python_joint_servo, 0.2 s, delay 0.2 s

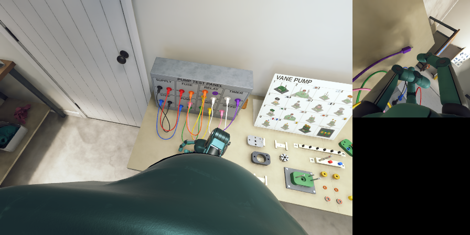R joints 11 2 90 9 -97 -119, 342 68 902, -25 73 -64, -21 61 77, 35, tips 0 30 106, 20 12 152, -21 12 152. Torso joints 836. Base. Head 18 61. Camera 93 21 1713, 47 15 -87, 32 -95 0
arm.servo_j([0.184, 0.038, 1.565, 0.155, -1.692, -2.075])
arm.gripper.move(0.035)
arm.move_thumb(0.000, 0.030, 0.106)
arm.move_index(0.020, 0.012, 0.152)
arm.move_middle(-0.021, 0.012, 0.152)
torso.move(0.836)
base.move(0.000, 0.000, 0.000)
head.move(0.321, 1.057)

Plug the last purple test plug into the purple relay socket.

arm.servo_j([0.145, 0.044, 1.497, 0.151, -1.634, -2.106])
arm.move_index(0.021, 0.012, 0.152)
head.move(0.319, 1.056)
